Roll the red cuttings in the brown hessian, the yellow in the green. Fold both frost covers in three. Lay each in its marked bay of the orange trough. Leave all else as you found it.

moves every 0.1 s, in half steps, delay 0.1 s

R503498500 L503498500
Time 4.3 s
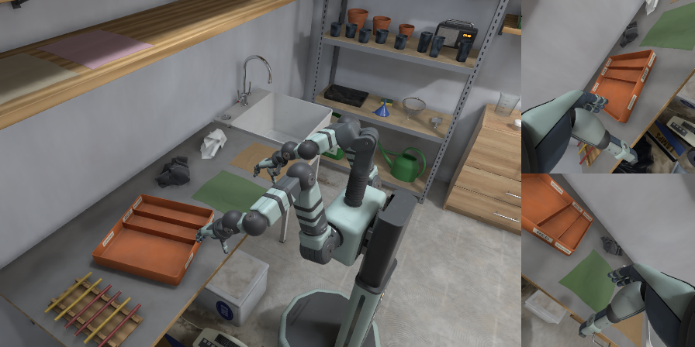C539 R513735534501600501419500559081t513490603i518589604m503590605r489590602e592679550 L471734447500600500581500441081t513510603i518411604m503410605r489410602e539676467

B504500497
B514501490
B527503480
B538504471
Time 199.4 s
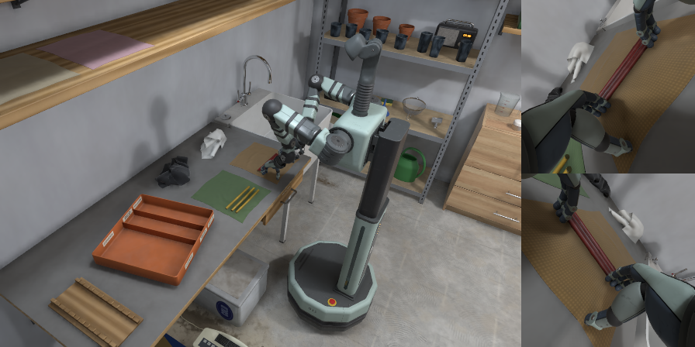C539 R547795650497600500409497542063t512502604i518577606m503578605r489578602e579695682 L522793618499600503578503438065t512499605i518422605m503422605r490422602e521684585

R504500499 L504498499
R506500497499500501500 L506498497
R507500496 L507498496
R509502497 L507500496
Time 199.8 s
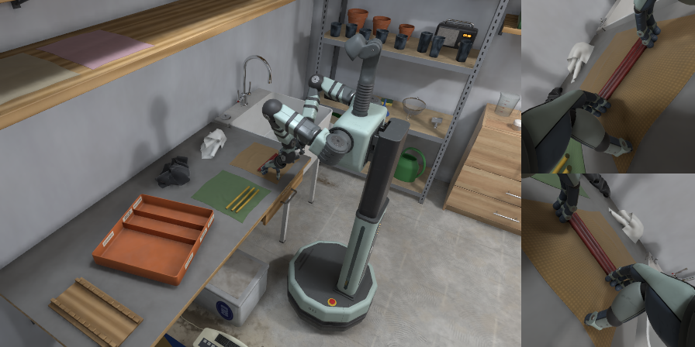C539 R547795650496600499409496542063t512502604i518577606m503578605r489578602e580696683 L523793617499600503578503438065t512500605i518422605m503422605r490422602e521684586

L506500497t500499500
R504500496
R503500497t500498500
hold
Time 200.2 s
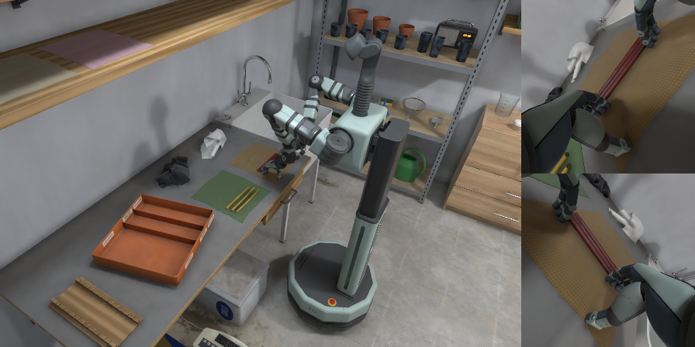C539 R548795650496600499409497542062t512503605i518577606m503578605r489578602e580696682 L523793617499600503578503438064t512499605i518422605m503422605r490422602e521684586

Rt501497500
L501500499
R503502497t501497500 L501502499
R503504497500500500500t501496500 L503504500t501500500
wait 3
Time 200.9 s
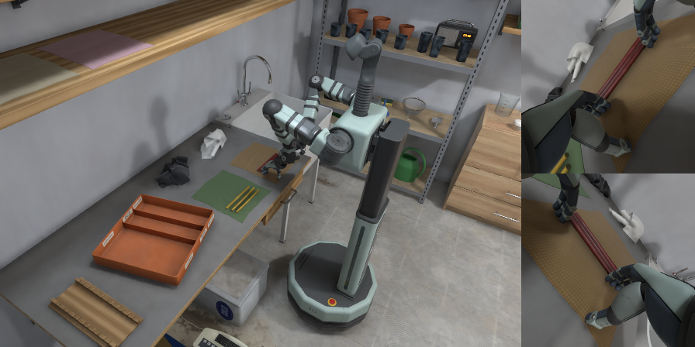C539 R548795650496600499409497542062t512503605i518577606m503578605r489578602e580696683 L523794617499600503578503438064t512499605i518422605m503422605r490422602e521684586

Rt502495499
Lt501499500
R504502499
Rt502494499
R503502497
R503504497 Lt502499500
Rt501495500 L501502499
hold
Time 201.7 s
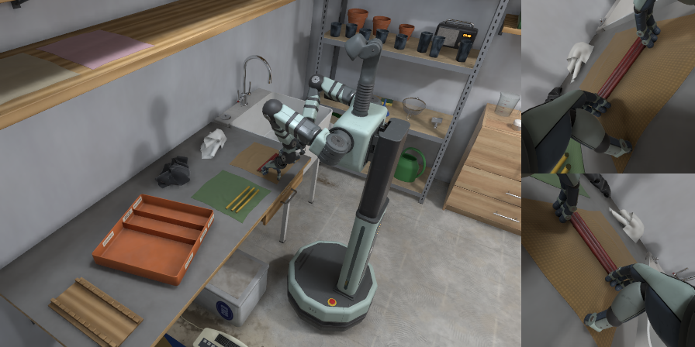C539 R548795650496600499409497542064t513501604i518577606m503578605r489578602e580696683 L523794617499600503578503438065t512500604i518422605m503422605r490422602e521684586

Lt502498500
hold
R503504497500500500500
R503504497499500499500 L503502500499500499500
R503504497499500499500 L503504500
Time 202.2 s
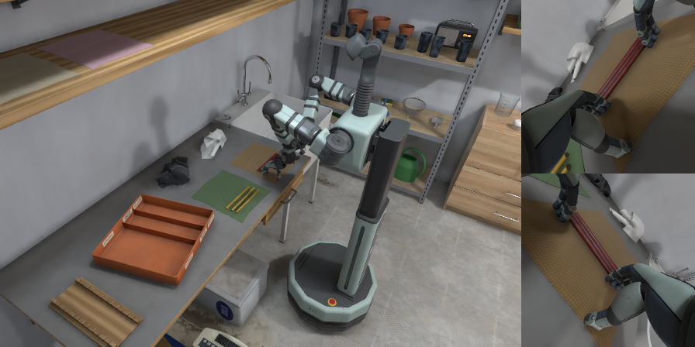C539 R547795650497600499409498542064t512501605i518577606m503578605r489578602e580696683 L523794617499600503578503438065t513500604i518422605m503422605r490422602e521684586

L503504500499500499500t501498501
R506504497500500500500
Lm501500501
R503506497t502495499 L501506499
R503506497
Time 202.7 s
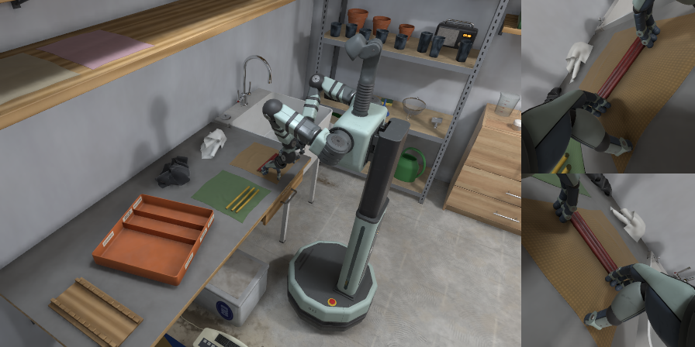C539 R547795650498600498409499542064t512501605i518577606m503578605r489578602e580695683 L523794617499600502578502438064t513499605i518422605m504423605r490422602e521684586

L504504499
Lt500498500
Lt499499500m500500501
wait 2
Rt501500500r500498500 Li500501500r500503500
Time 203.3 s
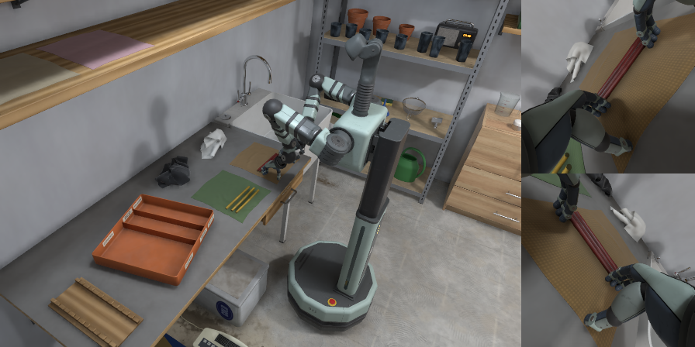C539 R548795650498600498409499542064t513501604i518577606m503578605r489578602e580695683 L523793617499600502578502438064t513499605i518422605m503423605r490422602e521684586

Rt500509501i500496500m500497500r500495500 L501506499t500490500i500505500m500503500r500506500
Rt501517500i500492500m500495500r500495500 Lt500481500i500510501m500506500
R501506499t501521499i499490500m500493500r500496500 Lt501475498i500513500m500508499r500504500
Rt502527497i499487500m500491500r500496500 Lt501471496i499514499m500511499r500504500
Rt502522498i500492500r500495500 L499506501t501477496m500509499r500505500
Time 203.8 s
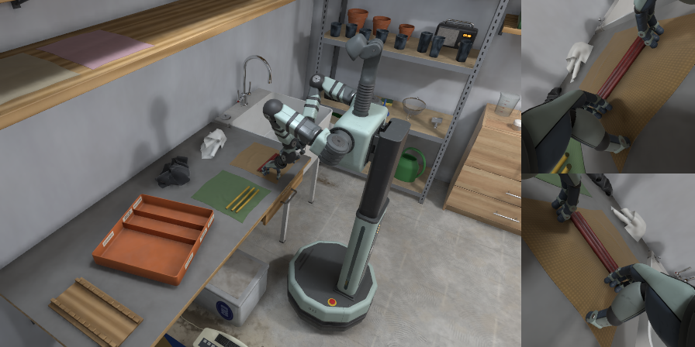C539 R548795650498600498409499542055t512505604i518570606m503575605r489573602e580695683 L524793617499600502578502437051t513492605i518430606m503426605r490427602e521684586

R494504503t501516498i500494499m500492499r500493500 L497504503t501487497i500510498m500510500r500508500
Ri500495499m500493500r500491500 L500504500t500499500m500508500r500509500
R499504501t500504499i500497499m500494500r500491500 L503506497t499504501r499511500
Rt500502500i500499500 Lt499506502i500501501r499509500
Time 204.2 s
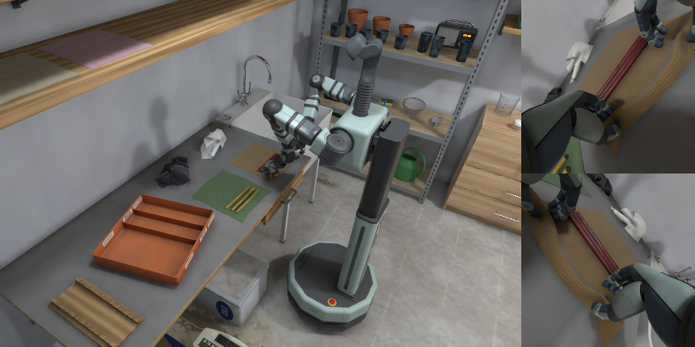C539 R548795650498600498409499542031t513519604i517561605m503566605r489564602e580695683 L522794618499600502578502438018t514471602i518443604m503437604r490437602e521684586

Rr500496500 Lt499506502i500499501r500507500
Rt500499500r500497500 Lm500504501
Rt500498500i500501500m500499500r500499500 Lt500506501i500497500m500503500r500500501
R501506499t500494501i500504500m500502500r500505500 L504506496t500511502i500493501m500498501r500493501
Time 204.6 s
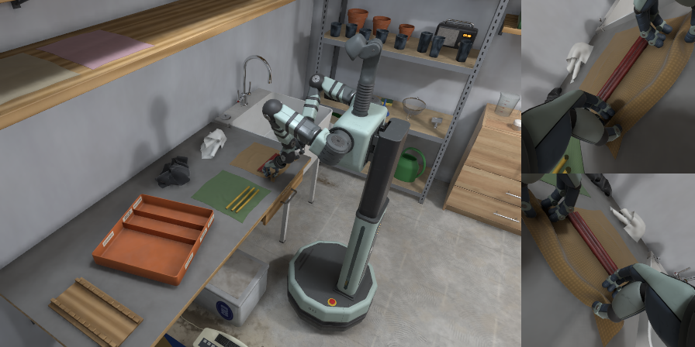C539 R547795650498600498409499542029t513520603i517561605m504564605r489559602e580695683 L522794618499600503578503438021t513473603i518443605m503438605r490445602e521684586

Rt500490501i500508500m500505500r500511500 Lt499515502i500489501m500493501r500489500
Rt500489501i500508500m500506500r500511500 Lt499517501i500489500m500492500r500489500
Rt500487501m500506500 Lt499518501i500490500m500491500r500491500
R504504499t500485501m500505500 Lt499519500i500492500m500492500r500494500
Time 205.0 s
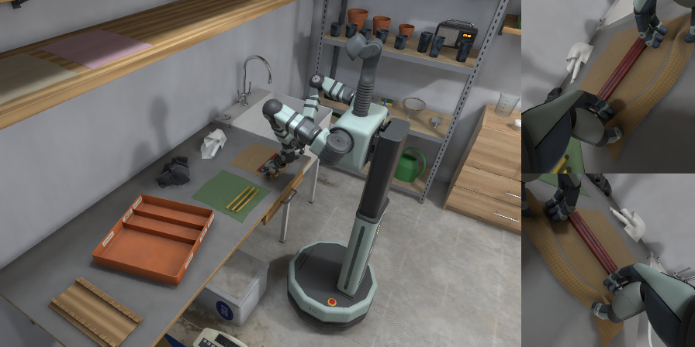C539 R547796650497600498409498542037t513519603i517569605m504568605r489568602e580695683 L522794618499600503578502438034t513479604i518433605m503434605r489434602e521684586

Rt500484501m500504501 Lt500519500i500497500
Rt500483501m500501501r500501500 Lt500520500i500499500m500495501
Rt499483500 L506504494t500518500i500501500m500496501
Rt499483500m500498500 Lt500516499
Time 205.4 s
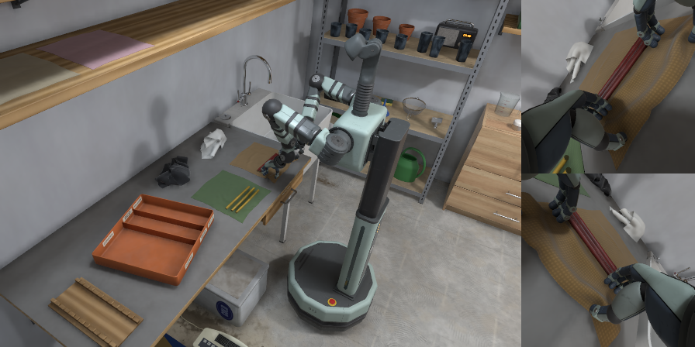C539 R547795651497600498409498542044t513514604i517570605m504572605r489570602e581695683 L522794618499600502578502438047t513488604i518429605m503429605r489429602e521684586

Rt499487500i500498501m500497500r500498500 L504506496t500503500m500499500r500502500
Rt500501500m500499500r500497500 L503506497t500483500i500507500m500504500r500505500
Rt501514498i500492500m500497499r500495500 Lt501467497i500515498m500508499
Rt502526495i500487498m500494499 Lt503458490i499522496m500512498
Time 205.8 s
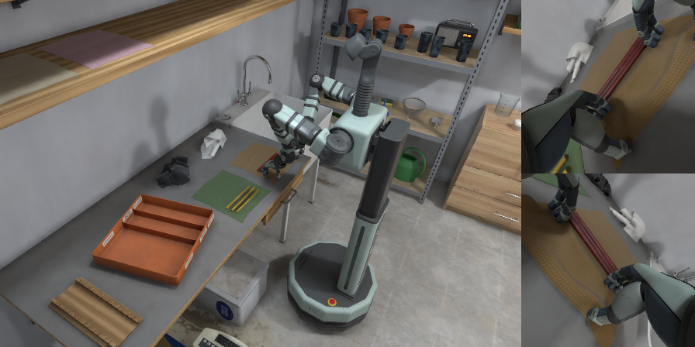C539 R547795650498600498409499542048t513509605i517569606m504569606r489569602e581695683 L523794618499600503578502438056t513497604i518429605m504428605r489431602e521684586

R500506500t503536489i500481496m500490498r500496500 Lt503463489i499521496m500514498r500503500
Rt502529492i500487497m500491499r500495500 L500504500t502480493i500515497m500513499r500506500
Rt501510497i500494499m500493499r500492500 L500504500t500499502i500506500m500510500r500509500
Rt499494504i500500501m500495501r500491500 L504504496t499507504i500503500r500510500
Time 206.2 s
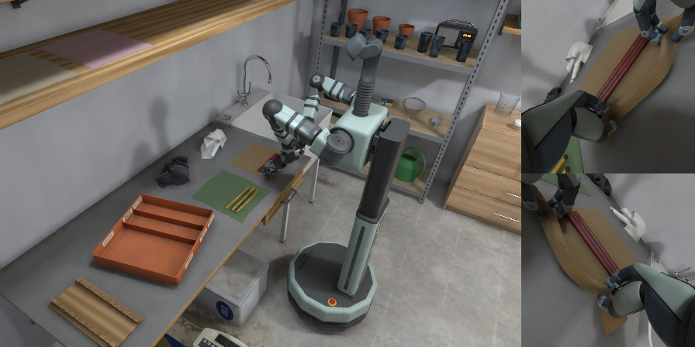C539 R547796651498600498409499542004t515540597i517551603m504561604r489563602e581696683 L522794618499600502578502438002t515459597i517449603m504441603r490438602e521684586

R506504497t499491505i500501501r500493500 Lt499509505i500501501m500505501r500510500
Rt499491504i500502501r500495500 L506506494t499508504r500508500
R506506497i500502501r500496500 Lt499507503i500499501
Rt499495501i500502501 Lr500504500
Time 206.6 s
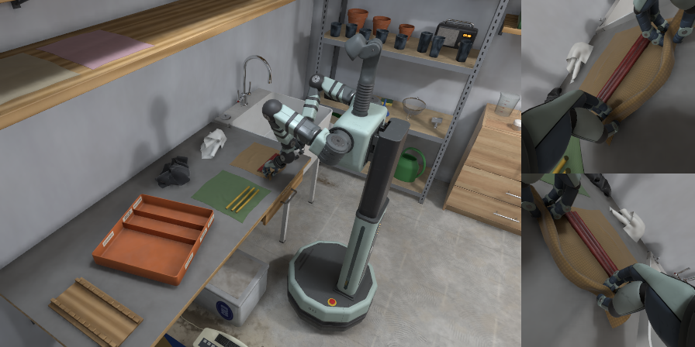C539 R547796651497600499409498542012t514532602i517552604m504560604r489555602e580696683 L522794618499600503578503438008t514467602i517450604m504444604r489448603e521684586

Rt500496501i500502501m500497500r500499500 Lt499504501i500498501m500502501r500501500
Rt500492502i500506501m500500501r500505500 Lt499508501i501493501m500497501r500494500
Rt500488502i500510501m500503501r500509500 L504506496t499513501i501488501m500493501r500489500
Rt499486502i500511501m500504501r500511500 Lt500514501i501486501m500491501r500486500
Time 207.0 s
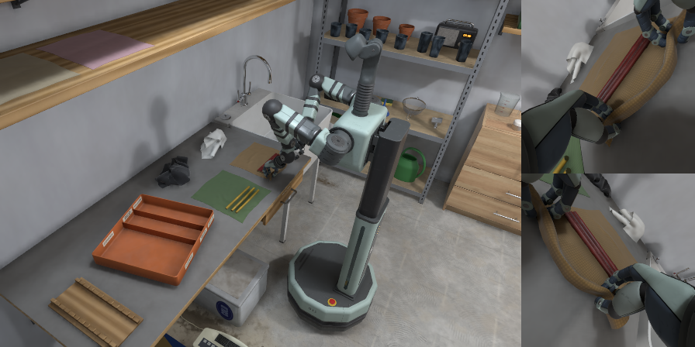C539 R547796651497600499409498542017t513528603i517554605m504560605r489553602e580696683 L522794618499600503578503437012t513472603i517449604m504444604r489450603e521684586

R503506497t499485501i500510500m499504500 Lt500514501i500486501m500491501r500491500
Rt499485501i500508500m499504501 Lt500513501i500488501m499491501r500494499
Rt499484501m499504501 L500504500t500512501i500488501m499492502
Rt499485501i500501500m500504501 Lm499493501
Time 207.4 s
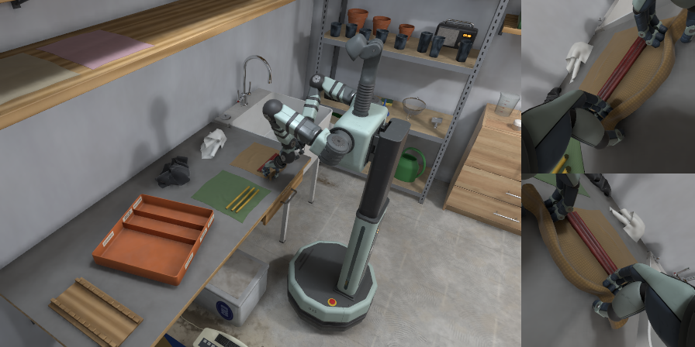C539 R547796651497600499409498542030t513521604i517565605m503563605r489564602e581696683 L523794618499600502578502437031t513482604i518439605m504438604r489437602e521684585

Rt500485500i500498500 Lt500508500i500491500m500494501r500499500
Rt500486500m500504501
R504506499t500497500i500497500m500500501r500499500 Lt500498500i500498501m500498501r500503500
Rt500504500i500499500m500499500r500497500 Lt500486499i500506500m500502500r500505500
